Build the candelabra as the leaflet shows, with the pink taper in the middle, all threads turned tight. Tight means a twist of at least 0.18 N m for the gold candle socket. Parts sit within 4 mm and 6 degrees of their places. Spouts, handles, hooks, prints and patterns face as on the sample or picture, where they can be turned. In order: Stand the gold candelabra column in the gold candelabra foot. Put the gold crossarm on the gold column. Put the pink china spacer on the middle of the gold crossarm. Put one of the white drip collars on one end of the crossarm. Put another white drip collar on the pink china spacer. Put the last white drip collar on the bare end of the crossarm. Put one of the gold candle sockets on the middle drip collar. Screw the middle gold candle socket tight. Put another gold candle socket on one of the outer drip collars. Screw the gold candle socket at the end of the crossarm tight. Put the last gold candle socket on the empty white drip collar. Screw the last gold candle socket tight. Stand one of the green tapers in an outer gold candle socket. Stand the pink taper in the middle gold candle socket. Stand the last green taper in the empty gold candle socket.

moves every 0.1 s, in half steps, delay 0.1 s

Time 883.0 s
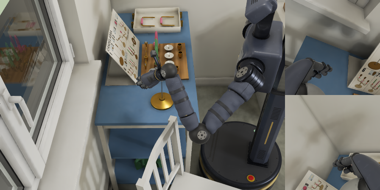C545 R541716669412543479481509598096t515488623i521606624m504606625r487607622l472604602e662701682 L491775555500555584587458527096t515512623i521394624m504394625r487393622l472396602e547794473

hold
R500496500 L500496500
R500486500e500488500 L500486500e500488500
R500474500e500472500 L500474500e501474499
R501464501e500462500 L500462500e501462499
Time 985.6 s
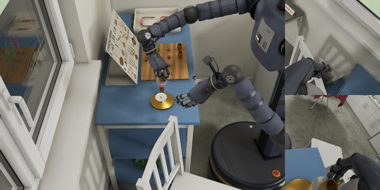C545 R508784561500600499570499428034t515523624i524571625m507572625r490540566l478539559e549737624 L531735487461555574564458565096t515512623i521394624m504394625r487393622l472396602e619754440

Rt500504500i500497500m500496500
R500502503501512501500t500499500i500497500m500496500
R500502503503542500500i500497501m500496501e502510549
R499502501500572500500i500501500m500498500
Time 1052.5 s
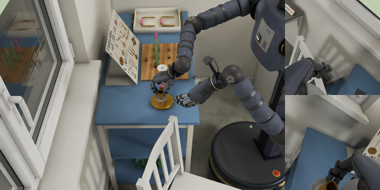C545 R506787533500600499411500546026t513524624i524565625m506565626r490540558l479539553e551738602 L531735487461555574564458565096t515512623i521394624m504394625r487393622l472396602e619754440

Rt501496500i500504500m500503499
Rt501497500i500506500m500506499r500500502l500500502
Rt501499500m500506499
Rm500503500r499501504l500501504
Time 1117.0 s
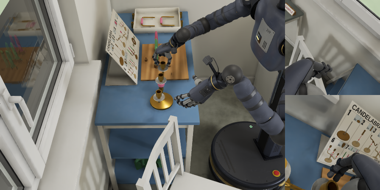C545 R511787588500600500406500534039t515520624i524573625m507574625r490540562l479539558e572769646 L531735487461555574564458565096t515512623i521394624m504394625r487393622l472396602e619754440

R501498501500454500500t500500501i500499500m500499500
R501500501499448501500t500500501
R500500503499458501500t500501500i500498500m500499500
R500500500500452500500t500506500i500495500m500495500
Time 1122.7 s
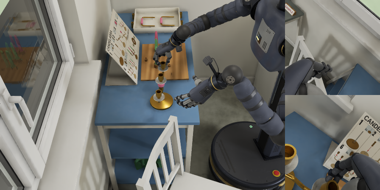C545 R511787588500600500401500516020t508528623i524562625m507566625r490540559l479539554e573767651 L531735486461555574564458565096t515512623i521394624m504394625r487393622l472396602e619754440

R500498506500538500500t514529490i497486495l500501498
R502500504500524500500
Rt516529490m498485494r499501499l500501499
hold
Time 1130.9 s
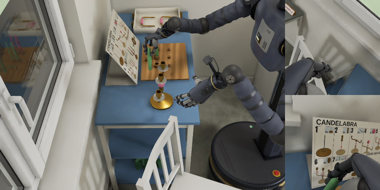C545 R493773593479594474421500562012t515532624i524558625m506560625r490543556l478541551e569768643 L531735487461555574564458565096t515512623i521394624m504394625r487393622l472396602e619754440

R504460408500480500500
R508458406500480500500
R514458406501480499500
R520460408501480499500
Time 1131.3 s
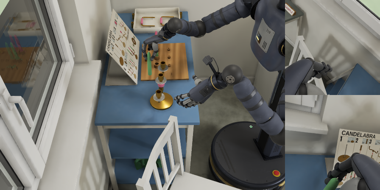C545 R494764572483595472413500549012t515532624i524558625m506560625r490543556l478541551e562763629 L531735487461555574564458565096t515512623i521394624m504394625r487393622l472396602e619754440

R524460409500480500500e473462455
R527458409500480500500e466442470
R527458412501482499500e464428474
R526462413501482499500t502512497i499494498m499494498e469424475
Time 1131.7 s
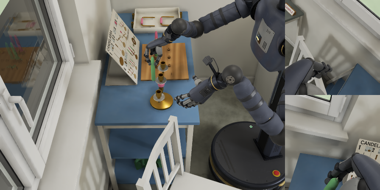C545 R499755552488595471407500536012t515532624i524558625m506560625r490543556l478541551e555754618 L531735487461555574564458565096t515512623i521394624m504394625r487393622l472396602e619754440

R524480425500480500500t502513496i499493497e476436482
R519498439500482500500t502514495m499493497e485456492
R511518467499488499500e492474503
R502528491499494499500t502514496e495486517
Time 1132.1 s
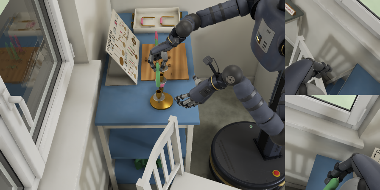C545 R504750535493595471403500523011t515532624i524557625m506559625r490543556l478541551e550741614 L531735486461554574564458565096t515512623i521394624m504394625r487393622l472396602e619754440

R500522503t501513496
Rt501509498i499495499m501496498
hold
hold
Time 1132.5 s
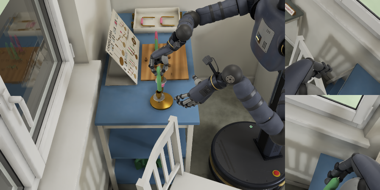C545 R505755534494595470402500520011t516532624i524557625m505559625r490543556l478541551e550739616 L531735487461555574564458565096t515512623i521394624m504394625r487393622l472396602e619754440

R499508501501500501500
R496514502502500504500
R496512502502500504500
hold
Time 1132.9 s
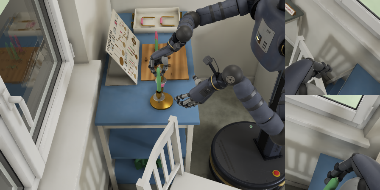C545 R504756534493595471402499520011t516532624i524557626m507560625r490543556l478541551e550740617 L531735487461555574564458565096t515512623i521394624m504394625r487393622l472396602e619754440

hold
hold
R501500501497500500500
R501502501496500499500
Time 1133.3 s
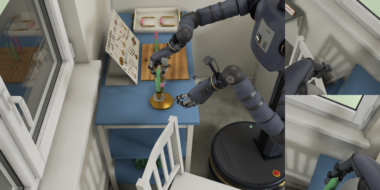C545 R504757534492595471402498520011t516532624i524557626m507560625r490543556l478541551e550740617 L531735487461554574564458565096t515512623i521394624m504394625r487393622l472396602e619754440

R501504501
R501506501
R500508500
R500508500
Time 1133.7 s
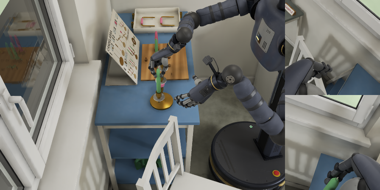C545 R504758534493595470402499520011t516532624i524557626m507560625r490543556l478541551e550741618 L531735487461555574564458565096t515512623i521394624m504394625r487393622l472396602e619754440

R500508500
R501510501
Rt500511497m499495498
Rt500513496i498494498m499494498
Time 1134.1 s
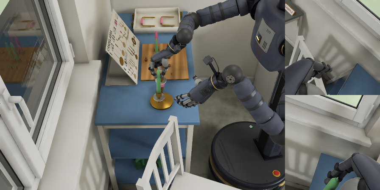C545 R504759534492595469402499520011t516532624i524557626m507559625r490543556l478541551e551742618 L532735487461555574564458565096t515512623i521394624m504394625r487393622l472396602e619754440

Rt501514496i498493498
hold
R500506500t501516495i498492497m500492497
R500516500t502520493i498490496m500490496
R500526500
R499532501
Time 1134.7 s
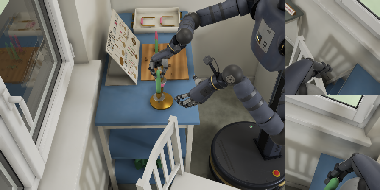C545 R504759534492595469402498520010t516533624i524557625m506559625r490543556l478541551e551743618 L532735487461555574564458565096t515512623i521394624m504394625r487393622l472396602e619754440

R500536500
R500538500
R500536500
R499526501
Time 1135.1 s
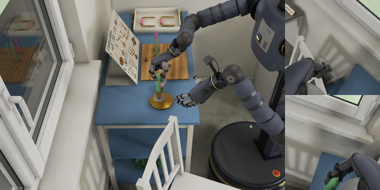C545 R504764534492595469402498520010t516533624i524557625m506559625r490543556l478541551e552745618 L532735487461555574564458565096t515512623i521394624m504394625r487393622l472396602e619754440

hold
R499520499
R499514499
R500508500
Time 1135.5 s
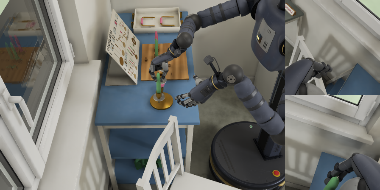C545 R504764534491595469402498520010t516533624i524557625m506560625r490543556l478541551e552746619 L532735487461554574564458565096t515512623i521394624m504394625r487393622l472396602e619754440

R500504500
hold
hold
R500504500t501515495i498492497m499493497
R500502500t500505499i499497499m500497499
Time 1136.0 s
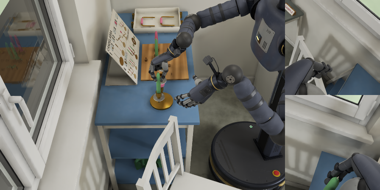C545 R504764534492595470402499520010t516533624i524557625m506560625r490543556l478541551e552745618 L532735487461555574564458565096t515512623i521394624m504394625r487393622l472396602e619754440

Rt500499500i500501500m500501500
R500502500t500498500i500502500m500502500
Rt500497500i500503500m500504500
Rt500496500i500504500m500504500
Rt500491500i500512500m500509500r500498504l500500503
Rt500494500i500510500m500507500r500499504l500499503
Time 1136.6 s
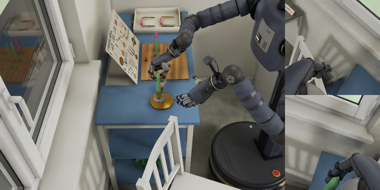C545 R504764534493595470402499520018t516529624i524561626m506564625r490543556l478541551e552745618 L531735487461555574564458565096t515512623i521394624m504394625r487393622l472396602e619754440

Rr500498507l501498506
Rr500500504l500499503
Rr500500503e508520491
Rr500500502l500500502e518544476
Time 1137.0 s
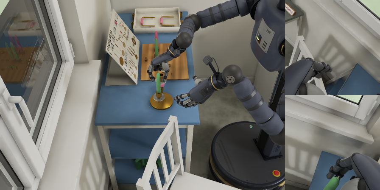C545 R504764534493595470402499520032t516523624i524571626m506571625r490541562l478540556e552745618 L531735487461555574564458565096t515512623i521394624m504394625r487393622l472396602e619754440

Rr500500502e526556467
Rr500500502e529554461
Rl501500501e531552458
Rr500499501l501500501e533548457
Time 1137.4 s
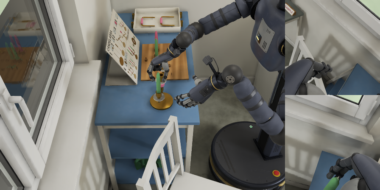C545 R504764534493595470402499520033t516523624i524571626m506571625r490541565l478540558e557756612 L531735487461555574564458565096t515512623i521394624m504394625r487393622l472396602e619754440

Re529536464
hold
hold
R499496501
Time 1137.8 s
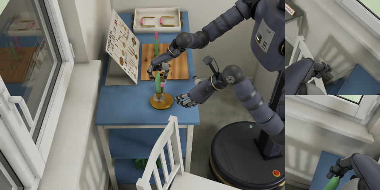C545 R504764534493595470402499520033t516523624i524571626m506571625r490540566l479540559e562763605 L531735487461554574564458565096t515512623i521394624m504394625r487393622l472396602e619754440

R500480500l500499501e487484502
R500460500e475464507
R500438500e464442514
R502428507500502500500e462432519
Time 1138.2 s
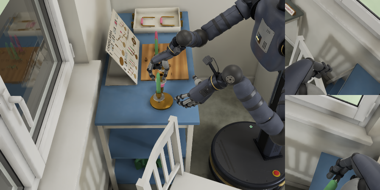C545 R504760534492595470402499520033t516523624i524571626m506571625r490540566l479539560e559759606 L531735487461555574564458565096t515512623i521394624m504394625r487393622l472396602e619754440

R501452538500508500500e468444549
R500486572500514500500e478462582
R502508595499518499500t499500500e492482597
R502518603499518499500e507506589
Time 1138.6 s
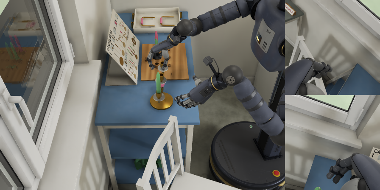C545 R504750539491595470403498524033t516523624i524571626m506571625r490540566l479539560e553748616 L532735486461554574564458565096t515512623i521394624m504394625r487393622l472396602e619754440

R502522603500520500500e518520580
R502522600500520500500e523522577
R500520599500520500500e527520575
R502520600500520500500e530516575
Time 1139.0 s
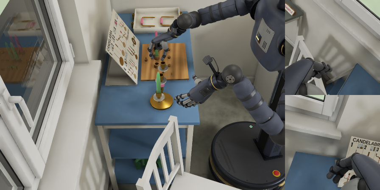C545 R504754564486595471408498540033t515523624i524571626m506571625r490540566l479539560e556750635 L531735487461554574564458565096t515512623i521394624m504394625r487393622l472396602e619754440

R502520603500520500500
R502522603499520499500
R501520602500520500500
R500520599500522500500
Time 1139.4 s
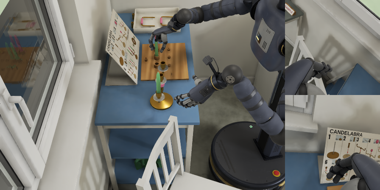C545 R504759587481594473415499553033t515523624i524571626m506571625r490540566l479539560e563754651 L531735487461555574564458565096t515512623i521394624m504394625r487393622l472396602e619754440

R502520600499522501500e545498569
R502520600499520501500e550492571
R501520602500520500500e551490566
R501520602500520500500
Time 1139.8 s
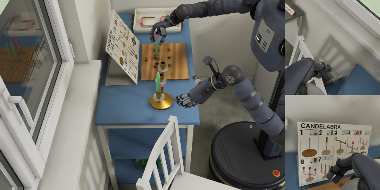C545 R504763609476594475425499566033t515523624i524571626m506571625r490540566l479539560e573754666 L531735487461554574564458565096t515512623i521394624m504394625r487393622l472396602e619754440

R502522600500520500500
R502520600500520500500
R501520602500522500500
R501520602500522500500e550466549
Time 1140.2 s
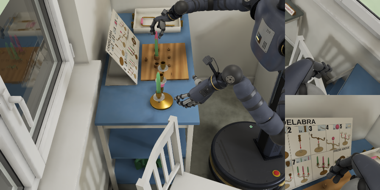C545 R505767628473594478434499575033t515523624i524571626m506571625r490540566l479539560e585751679 L531735487461554574564458565096t515512623i521394624m504394625r487393622l472396602e619754440

R502520600499520501500e549468544
R502520600499520501500e549476535
R502522600500520500500
R500522599500520500500
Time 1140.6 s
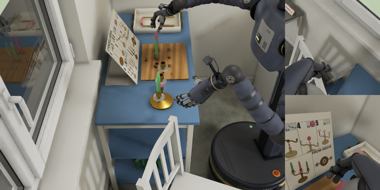C545 R505772653470594482448500586033t515523624i524571626m506571625r490540566l479539560e596745688 L531735487461554574564458565096t515512623i521394624m504394625r487393622l472396602e619754440

R502530582500520500500
R502540561500518500500
R501542533500512500500
R499538510
